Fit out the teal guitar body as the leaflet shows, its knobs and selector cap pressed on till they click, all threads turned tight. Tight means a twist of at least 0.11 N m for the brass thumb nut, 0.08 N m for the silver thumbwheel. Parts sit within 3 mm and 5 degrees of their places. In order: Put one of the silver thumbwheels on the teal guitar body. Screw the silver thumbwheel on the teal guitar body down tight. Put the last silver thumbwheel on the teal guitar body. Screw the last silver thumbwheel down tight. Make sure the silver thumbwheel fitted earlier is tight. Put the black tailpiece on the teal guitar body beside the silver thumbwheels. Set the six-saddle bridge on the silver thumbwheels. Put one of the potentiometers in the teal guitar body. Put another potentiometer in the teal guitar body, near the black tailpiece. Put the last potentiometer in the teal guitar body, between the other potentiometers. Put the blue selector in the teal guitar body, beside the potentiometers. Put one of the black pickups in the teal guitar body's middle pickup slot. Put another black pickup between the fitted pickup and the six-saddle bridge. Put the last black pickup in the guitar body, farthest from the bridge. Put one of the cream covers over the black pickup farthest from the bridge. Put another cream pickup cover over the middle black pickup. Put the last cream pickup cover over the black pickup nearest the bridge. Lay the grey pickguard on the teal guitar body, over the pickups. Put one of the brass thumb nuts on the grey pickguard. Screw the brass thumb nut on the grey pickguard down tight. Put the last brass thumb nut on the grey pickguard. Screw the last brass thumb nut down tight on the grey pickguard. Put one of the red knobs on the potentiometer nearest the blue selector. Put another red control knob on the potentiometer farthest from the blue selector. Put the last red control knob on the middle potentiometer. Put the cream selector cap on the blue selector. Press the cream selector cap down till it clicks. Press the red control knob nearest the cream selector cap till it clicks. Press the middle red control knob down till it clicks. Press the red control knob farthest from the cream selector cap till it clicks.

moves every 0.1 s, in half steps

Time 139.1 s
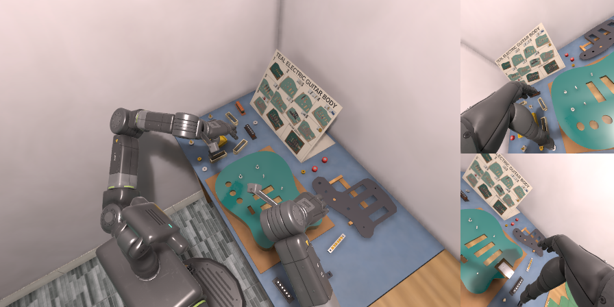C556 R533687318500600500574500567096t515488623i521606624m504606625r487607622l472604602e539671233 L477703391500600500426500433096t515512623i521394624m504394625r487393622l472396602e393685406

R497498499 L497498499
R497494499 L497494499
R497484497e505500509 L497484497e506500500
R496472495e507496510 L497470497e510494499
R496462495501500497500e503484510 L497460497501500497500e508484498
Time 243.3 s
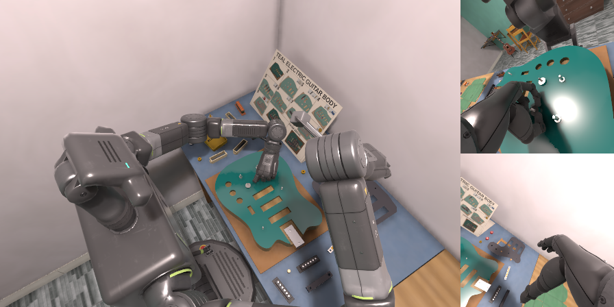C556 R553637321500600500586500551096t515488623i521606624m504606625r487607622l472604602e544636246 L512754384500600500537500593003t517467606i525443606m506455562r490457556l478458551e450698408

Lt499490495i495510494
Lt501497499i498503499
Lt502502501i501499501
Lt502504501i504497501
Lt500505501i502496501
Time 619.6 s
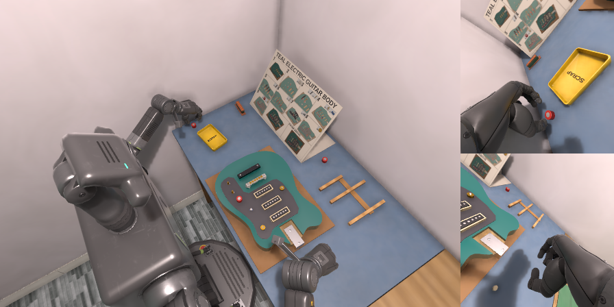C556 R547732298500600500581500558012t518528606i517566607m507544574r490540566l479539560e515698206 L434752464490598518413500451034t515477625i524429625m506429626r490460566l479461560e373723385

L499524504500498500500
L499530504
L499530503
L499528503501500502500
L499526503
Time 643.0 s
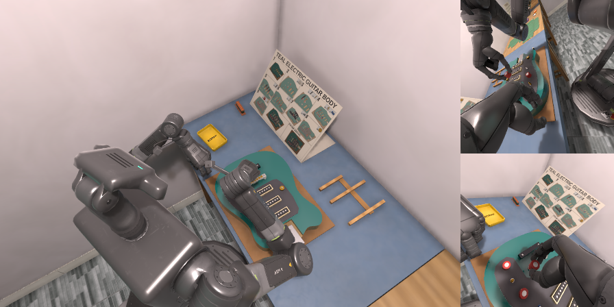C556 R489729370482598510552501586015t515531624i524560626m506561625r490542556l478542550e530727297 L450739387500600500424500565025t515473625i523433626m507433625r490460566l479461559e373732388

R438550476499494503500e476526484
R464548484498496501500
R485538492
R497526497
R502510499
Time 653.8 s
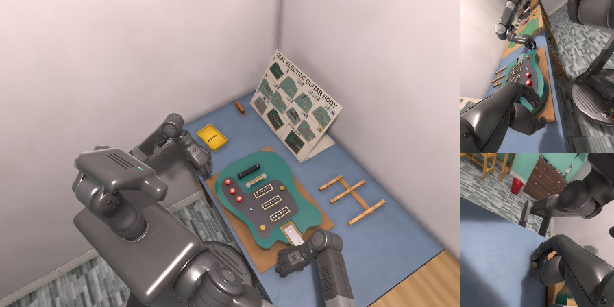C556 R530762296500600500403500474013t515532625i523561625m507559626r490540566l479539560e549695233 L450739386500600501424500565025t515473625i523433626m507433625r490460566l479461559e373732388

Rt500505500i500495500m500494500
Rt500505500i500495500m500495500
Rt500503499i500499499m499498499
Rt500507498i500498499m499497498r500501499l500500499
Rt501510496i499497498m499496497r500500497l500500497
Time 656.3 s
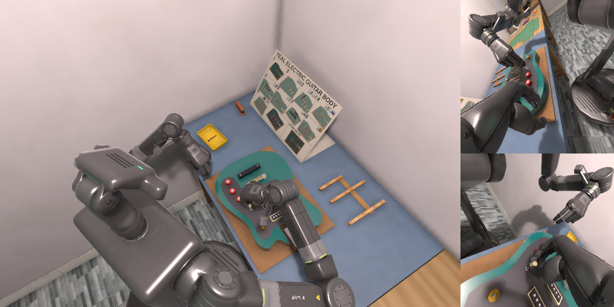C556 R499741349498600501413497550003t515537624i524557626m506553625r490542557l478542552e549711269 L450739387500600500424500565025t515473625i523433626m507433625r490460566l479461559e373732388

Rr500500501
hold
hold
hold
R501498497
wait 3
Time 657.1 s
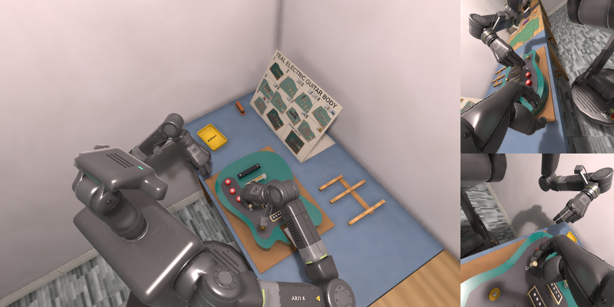C556 R499741349498600502413497550003t515537624i524557626m506553625r490542558l479541552e549711269 L450739387500600500424500565025t515473625i523433626m507433625r490460566l479461559e373732388

R502510499
R504518499
R504516499
R502510499
R500506500
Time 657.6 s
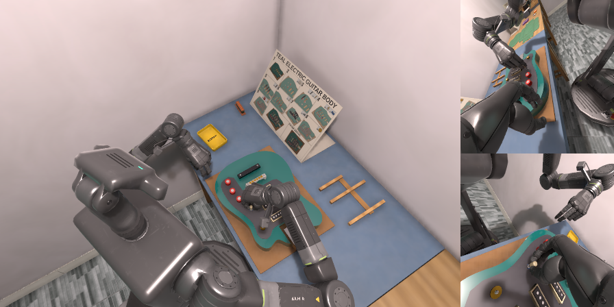C556 R500744349498600502413497550003t515537624i524557626m506553625r490542558l479541552e549712268 L450739387500600500424500565025t515473625i523433626m507433625r490460566l479461559e373732388

R497506499
R497504499
R500504500
hold
hold
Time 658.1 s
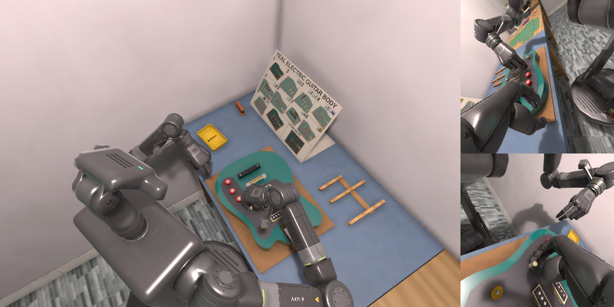C556 R500746349498600502413497550003t515537624i524557626m506553625r490542558l479541552e549713268 L450739387500600500424500565025t515473625i523433626m507433625r490460566l479461559e373732388

hold
R499502498
R499506498
R500506500
hold
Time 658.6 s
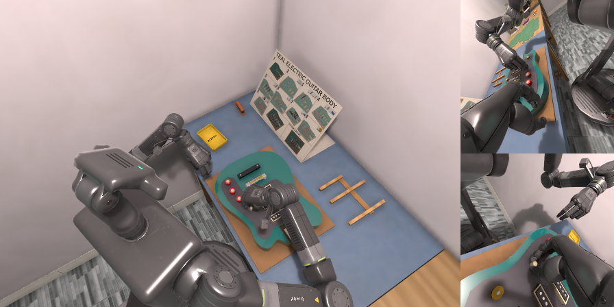C556 R500747349498600502413497550003t515537624i524557626m506553625r490542558l479541552e548713268 L450739387500600500424500565025t515473625i523433626m507433625r490460566l479461559e373732388

R500500500
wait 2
Rt500503499i499497499m500499500 L504496511e495486516
Rt500501500i500499500m500499500 L507492527e493472530
Rt500499500i500501500m500501500 L510486545e503472535
R500498500t500498500i500502500m500502500 L514484558e508468539
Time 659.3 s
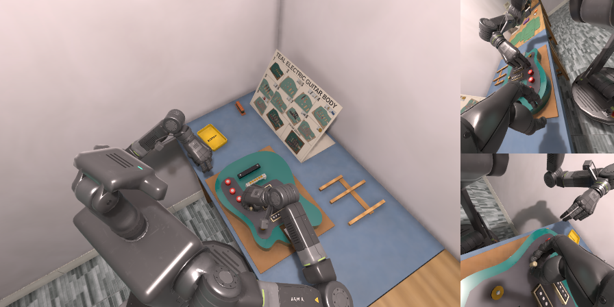C556 R500747349498600502413497550005t515536625i524558626m506553625r490542558l479541552e548713268 L452737392500600500424500565025t515473625i523433626m507433625r490460566l479461559e372728393

Rt500498500i500503500m500503500 L515482569e510462543
R500494500t500497500i500503500m500504500 L517480574e519466540
R499492498t500496500i500504500m500508500r500499502l500499502 L515482569
R499488498t500498500r500499505l500499503 L513484555
R501480497501500502500t500499500i500501499r500499504 L510488539500500500500
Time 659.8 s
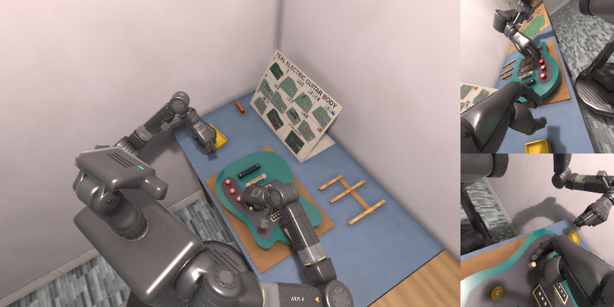C556 R500746349498600501413497550014t515532625i524562626m506559625r490542559l478540553e549713268 L455733409500600500424500565025t515473625i523433626m507433625r490460566l479461559e378720402

R501470497r500500504 L507492523
R502456499502500508500r500500502l500500502 L503494510
R502450499506500513500r500500502 L499496503
R504468499509500514500r500500502
R506490498508500512500l500500502
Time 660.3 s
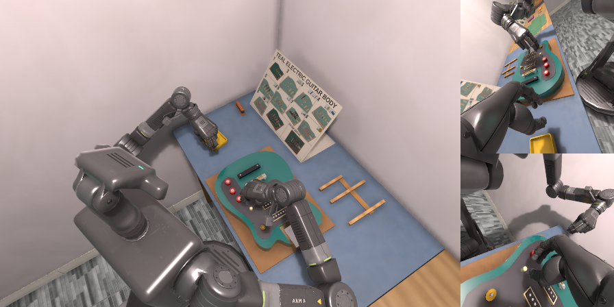C556 R500736349490599506414488550016t515532625i524562625m506562625r490541564l478540557e550710266 L457732413500600500424500565025t515473625i523433626m507433625r490460566l479461559e379719403

R504500499504500507500
Rr500499501
Rl501500501
hold
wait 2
R497500497
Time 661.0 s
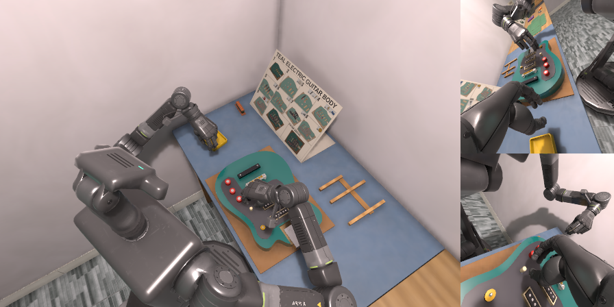C556 R501737350487599508414485549016t515531625i524562625m506562625r490540566l479540559e550711265 L457732413500600500424500565025t515473625i523433626m507433625r490460566l479461559e379719403

L501498496
hold
R499498498
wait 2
R499498498t504501500i500505501m500501500
Rt528514496i502522502m500512504r500499505l500500501
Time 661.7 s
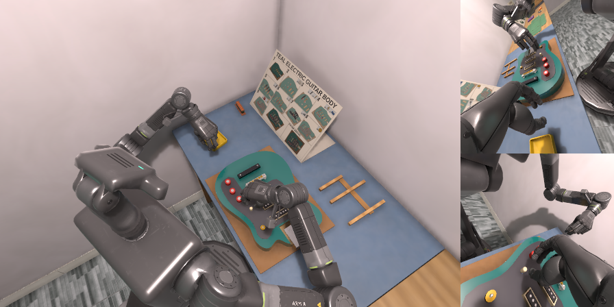C556 R500737349487599507414485549017t517532625i524565626m506563625r490540566l479540559e550711265 L457732413500600500424500565025t515473625i523433626m507433625r490460566l479461559e379719403

Rt546531484i503552493m500544504r498509535l500499514
Rt546548468i502565480m499572490r494551554l493520540
Rt521555457i501554475m498569480r493595533l483563538
Rt496546462m498547475r494596498l478581512
Rt490526478r498560477l485562491
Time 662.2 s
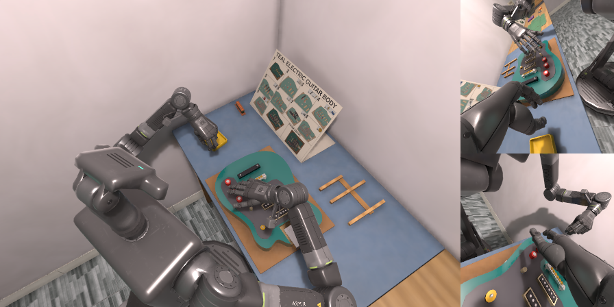C556 R500737349487599507414485549033t566592583i527636604m505643612r483624615l463593604e550711265 L457732413500600500424500565025t515473625i523433626m507433625r490460566l479461559e379719403

Rt494509493i498499501m499507494l496525487
Rt499493505i493478517m499482512r500496503
Rt494478513i491445526m499428517r502456521l503480511
Rt482464512i492422520m501399484r505411505l511440508
Rt469455502i497431506m502418456r507409466l517424479
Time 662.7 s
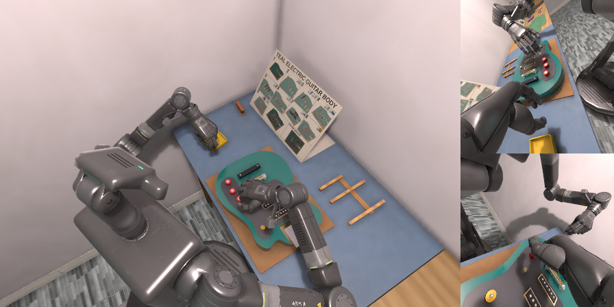C556 R500737349487599507414485549000t552583588i517590628m504581623r484598620l463595602e550711265 L457732413500600500424500565025t515473625i523433626m507433625r490460566l479461559e379719403

Rt471463494m502462452r506442447l514443462
Rt479476493l509478462
Rt492491496l504498482
Rt495498497r500499496
R499504498t499498498l501500497
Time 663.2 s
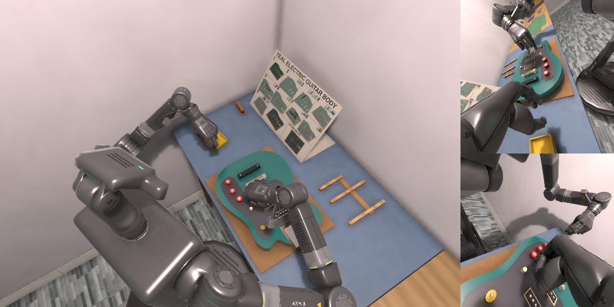C556 R500737349487599508414485549000t523546582i517549625m506543575r490540567l478539561e550711265 L457732413500600500424500565025t515473625i523433626m507433625r490460566l479461559e379719403

R500512500501500502500r500500499
R500520500t499499499l500500499
R499524498
R499524498
R502522499
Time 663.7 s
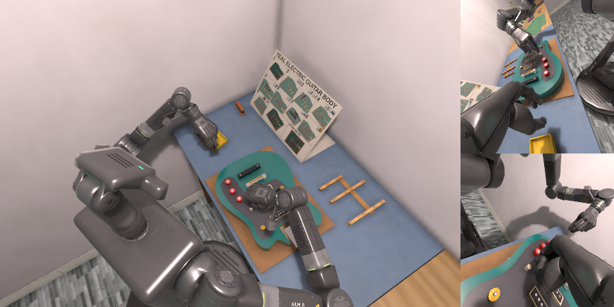C556 R500743349486599508414484549000t521544581i517548625m506543575r490540566l478539560e548713263 L457732413500600500424500565025t515473625i523433626m507433625r490460566l479461559e379719403

R500520500
R498518501
R497520499
R497528499
R499532498
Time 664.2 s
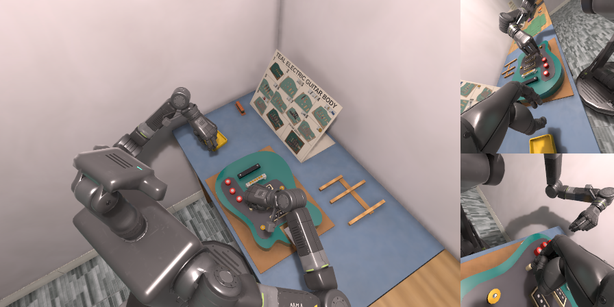C556 R499745350485598509415483549000t521544581i518544623m506543575r490540566l478539560e547714263 L456732413500600500424500565025t515473625i523433626m507433625r490460566l479461559e379719403

R501534497
R503536495i499505502
R503536495i499506502
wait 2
R505524494i498509503
R506512494
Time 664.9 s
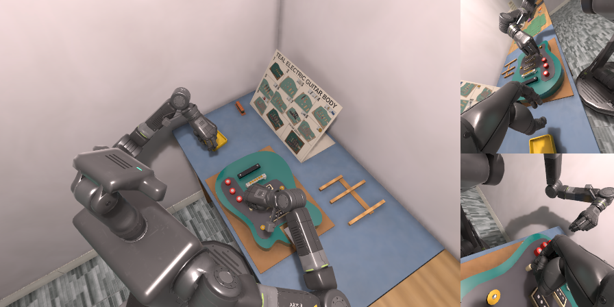C556 R499745350485598509415483549000t521543580i518544623m506543575r490540566l478539560e547715263 L456732413500600500424500565025t515473625i523433626m507433625r490460566l479461559e379719403

R505498494i499507502
R501486497i498507502
R494478506i499504501
R480478517i500499500
R460486532i501495499 L497498499
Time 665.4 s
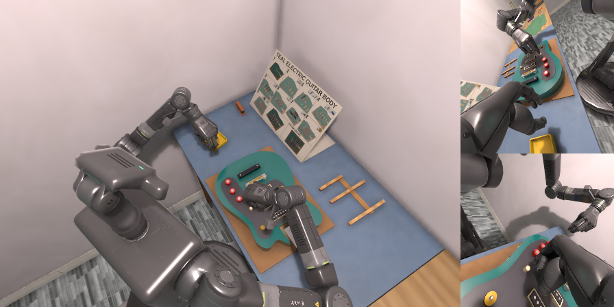C556 R499742351486599508415484549000t521544580i516553626m506543575r490540566l478539560e548714266 L457732413500600500424500565025t515473625i523433626m507433625r490460566l479461559e379719403

R449496544
R456504539
R472508524
R488512508
R496516501
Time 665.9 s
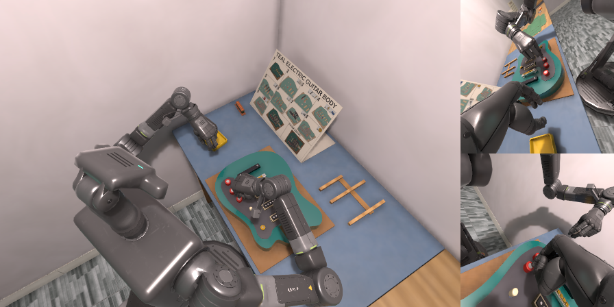C556 R489743359486599507414484549000t521544580i517548625m506543575r490540566l478539560e545718277 L457732413500600500424500565025t515473625i523433626m507433625r490460566l479461559e379719403

R499518498
R497516499
R499522498i500499500
R499528498
R501530497
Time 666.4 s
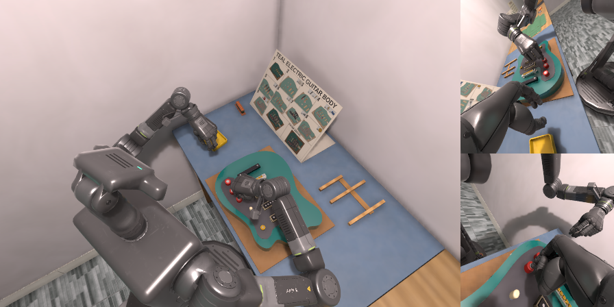C556 R488745360485599509415483549000t521544580i518545624m506543575r490540566l478539560e544719276 L456732413500600500424500565025t515473625i523433626m507433625r490460566l479461559e379719403

R503530495
hold
hold
R505520494
R506510494
R506498494i499504501
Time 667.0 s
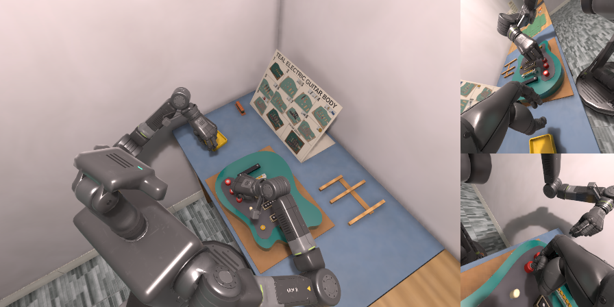C556 R489745360486599508415483549000t521544580i518546624m506543575r490540566l478539560e544719276 L456732413500600500424500565025t515473625i523433626m507433625r490460566l479461559e379719403

R503484495i499504501
R497478503i499504501
R489478512i500502501
R477488526
R468496539
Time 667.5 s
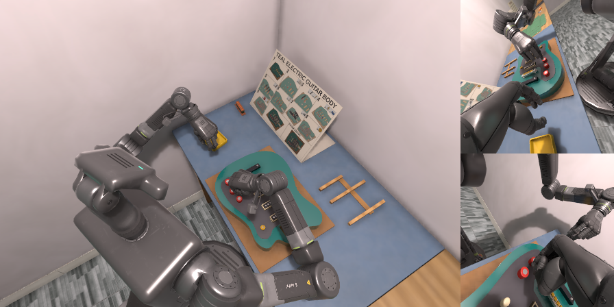C556 R486741364486599508414484549000t521544580i517548625m506543575r490540566l478539560e544718281 L457732413500600500424500565025t515473625i523433626m507433625r490460566l479461559e379719403

R473504534
R483506520
R494512506
R498516501
R499518498
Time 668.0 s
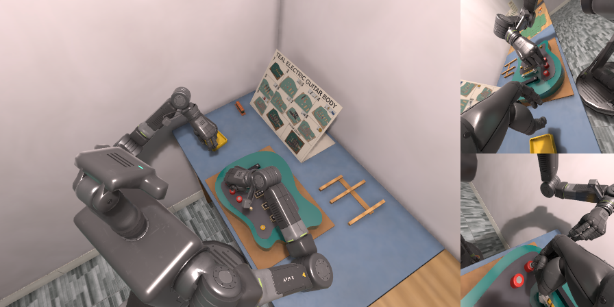C556 R482745368486599508414484549000t521544580i518548625m506543575r490540566l478539560e541720287 L457732413500600500424500565025t515473625i523433626m507433625r490460566l479461559e379719403

R499516498
R499520498
R499526498
R501528497
R503530495i499504501
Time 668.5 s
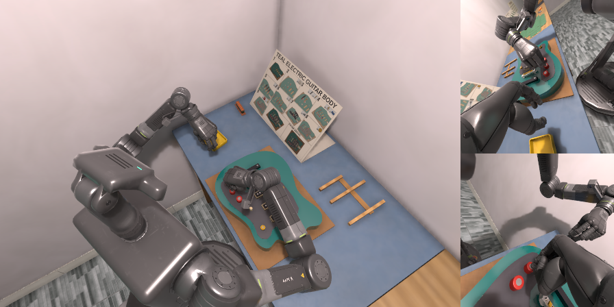C556 R482745369485598509415482549000t521544580i518544623m506543575r490540566l478539560e540721287 L456732413500600500424500565025t515473625i523433626m507433625r490460566l479461559e379719403

R503532495
Ri498505502
Ri498507502
Ri498507503
R506530494
R506522494i498508503
R508510493
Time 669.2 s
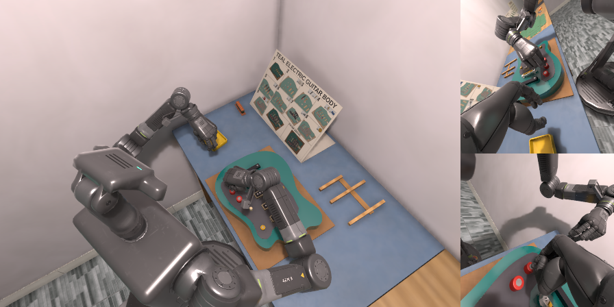C556 R482745369485599509415483549000t521544580i518545623m506543575r490540566l478539560e540721287 L456732413500600500424500565025t515473625i523433626m507433625r490460566l479461559e379719403

R506498494
R503486497
R497478505e506486511
R492478515i500498499
R484488530i501497499
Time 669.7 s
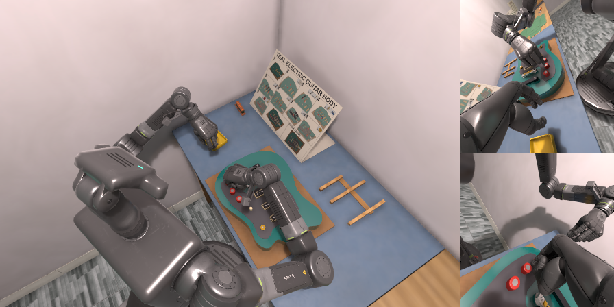C556 R482742370486599508414484549000t521544580i517551625m506543575r490540566l478539560e541718289 L457732413500600500424500565025t515473625i523433626m507433625r490460566l479461559e379719403

R480496542i501497499
R482502537i500497499
R488508523i500498500
R496512508
R500514500i500501500
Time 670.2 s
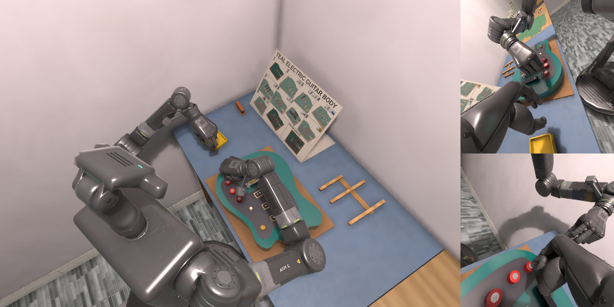C556 R478743378486599507414484549000t521544580i517547624m506543575r490540566l478539560e537719297 L457732413500600500424500565025t515473625i523433626m507433625r490460566l479461559e379719403

R499516498i500501500
R497518499
R497520499i500502501
R499526498i499502501
R501528497i499503501
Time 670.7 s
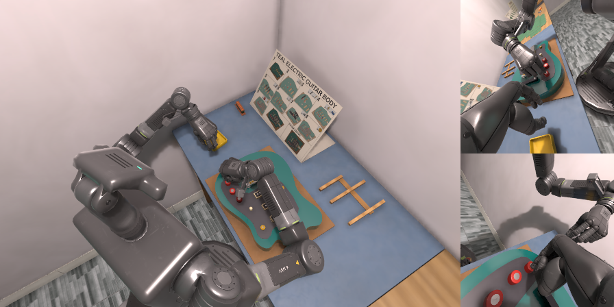C556 R477745379485599509415483549000t521543580i518543623m506543575r490540566l478539560e536720297 L456732413500600500424500565025t515473625i523433626m507433625r490460566l479461559e379719403

R503530497i499505502
Ri499507502
R505530494
Ri498508503
Ri498508503
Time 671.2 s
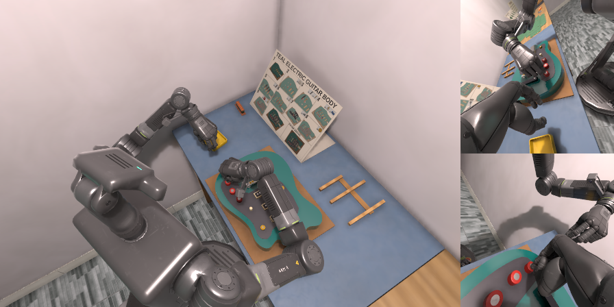C556 R477745378485598509415483549000t521543581i518542623m506543575r490540566l478539560e536720297 L456732413500600500424500565025t515473625i523433626m507433625r490460566l479461559e379719403

Ri498509503 Lt500502500i500499500m500498500
R503520497i498510503 Lt500508500i500493500m500493500
R505510494i498511504 Lt500513500i500487500m500488500
R505500494 Lt500517500i500483500m500484500
R503486497i498511503 Lt500518500i500482500m500482500
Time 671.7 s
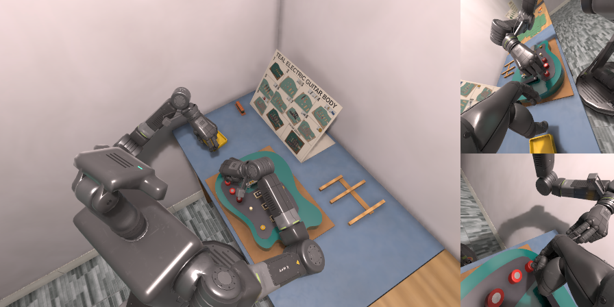C556 R478745378486599508414484549000t521544581i518546624m506543575r490540566l478539560e537720297 L457732413500600500424500565043t515482625i523424626m507424625r490460566l479461559e379719403

R501468497 Lt500518500i500482500m500482500
R503450495i500499500 Lt500518499i500483500m500482500
R510436486i501495499 Lt500516498i500485498m500484500
R519428475499500498500i501494498
R538428454499502498500i501496499
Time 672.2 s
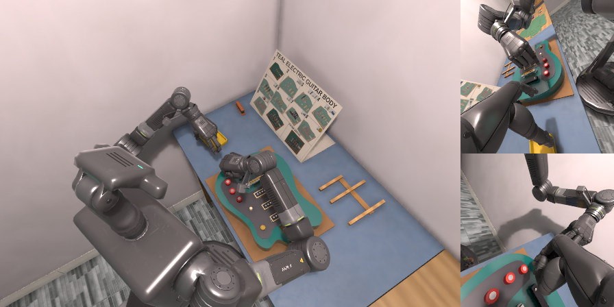C556 R479734377486599508414484549000t521544580i517551626m506543575r490540566l478539560e541714298 L457732413500600500424500565096t515509624i523397625m507397626r490460566l479461559e379719403

R557436436499502496500
R573448418496504495500i500499500
R580460409496504495500
R583470404496502495500
R583476404496502495500
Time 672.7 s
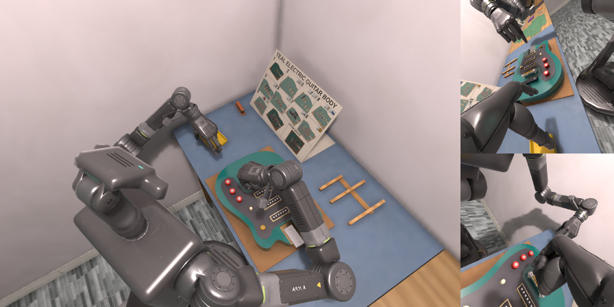C556 R497720357491599507415488552000t521544580i517548625m506543575r490540566l478539560e552706277 L457732413500600500424500565096t515512623i523398626m507394626r490460566l479461559e379719403

R585482404494504495500
R587486403494504495500
R586492401494504495500
R585494404496502493500
R580498409496502493500
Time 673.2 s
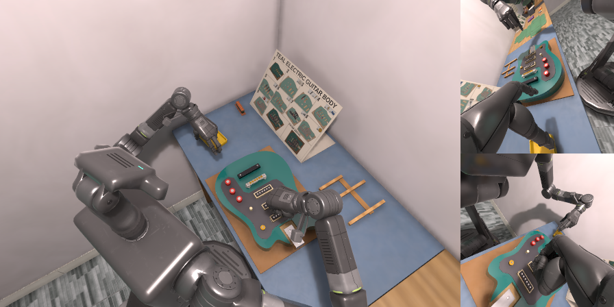C556 R522716329496600503417495556000t521544580i517548625m506543575r490540566l478539560e554694245 L457732413500600500424500565096t515512623i523398626m507394626r490460566l479461559e379719403

R578500414494504495500
R565504427495504497500
R549506444497502497500
R533510464
R519512479497500499500
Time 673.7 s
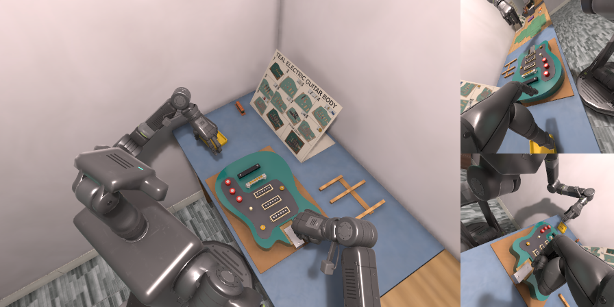C556 R538717312499600501418499558000t521544580i517548625m506543575r490540566l478539560e549680226 L457732413500600500424500565096t515512623i523398626m507394626r490460566l479461559e379719403

R510508491497500499500
R501502497
hold
hold
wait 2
R499498503 L499500503
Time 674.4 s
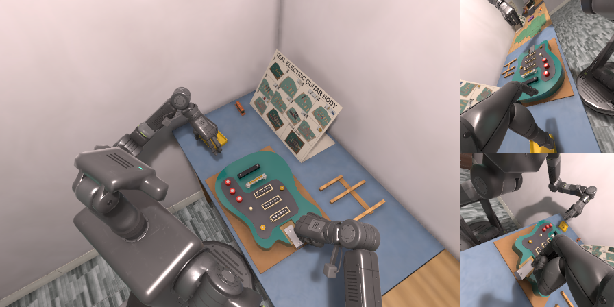C556 R539718310500600500418500558000t521544580i517548625m506543575r490540566l478539560e548679224 L457732413500600500424500565096t515512623i523398626m507394626r490460566l479461559e379719403

R499498504
hold
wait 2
Rt500500502i500503501
Rt499498518i499517504m500501511r500499505l500500501
Rt497481538i500532504m499513533r499502526l501497514
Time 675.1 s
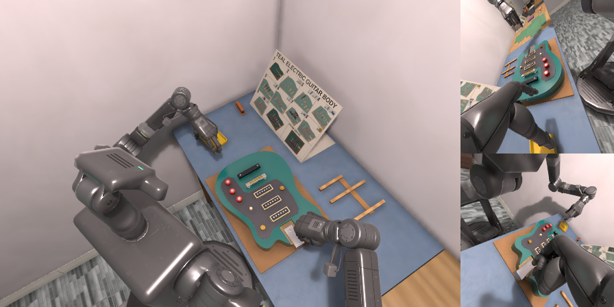C556 R539718311500600500418500558000t521544585i517552626m506543577r490540567l478539560e548679225 L457732413500600500424500565096t515512623i523398626m507394626r490460566l479461559e379719403

Rt495458541i501550500m498544548r497528551l499510539
Rt495448525i503539497m498558538r497556550l495543547
Rt497460507i503524497m499551518r498558530l493562530
Rt499481499i503513497m500522504r500543506l495555505
Rt500493499i502509497m500510499r501517499l498529494
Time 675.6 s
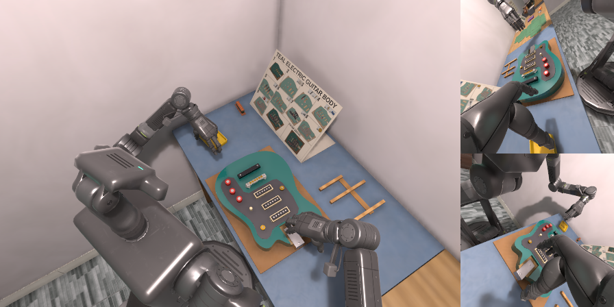C556 R539718311500600500418500558096t515490624i520601626m504603626r487601623l472597606e548679225 L457732413500600500424500565096t515512623i523398626m507394626r490460566l479461559e379719403

Rt500497499r500509498l500512495
hold
hold
hold
hold
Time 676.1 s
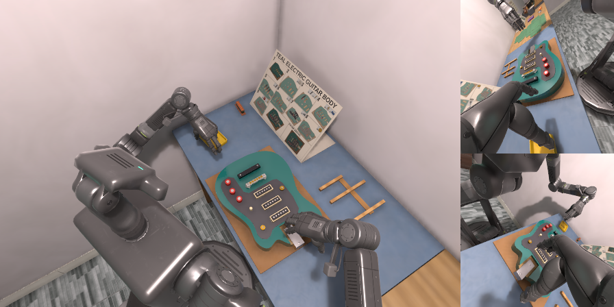C556 R539718311500600500418500558096t515488623i521601626m504607625r487606622l472604602e548679225 L457732413500600500424500565096t515512623i523398626m507394626r490460566l479461559e379719403

hold
hold
hold
hold
hold
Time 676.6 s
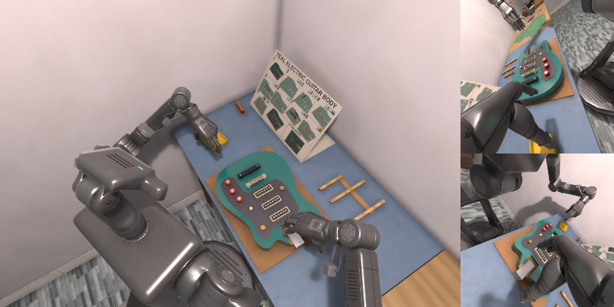C556 R539718311500600500418500558096t515488623i521601626m504607625r487607622l472604602e548679225 L457732413500600500424500565096t515512623i523398626m507394626r490460566l479461559e379719403

done
